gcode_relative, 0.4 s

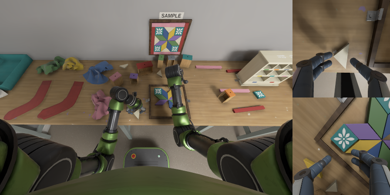R 604 -213 63, 7 -8 -99, -76 64 -11, 49, tips 0 -34 145, 12 32 147, -12 32 146. L 395 67 43, 0 0 -100, -8 -100 0, 44, tips 0 31 146, 12 -30 146, -12 -30 146. Base. Head 0 60. Camera 100 0 747, 50 0 -87, 0 -100 0

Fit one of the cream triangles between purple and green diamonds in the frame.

T1 G91 G1 X90.4 Y-14.7 Z-7.4 A2.7 B2.6 C4.5 S49.1
T2 G91 G1 X0.0 Y0.0 Z0.0 A0.0 B0.0 C0.0 S43.2
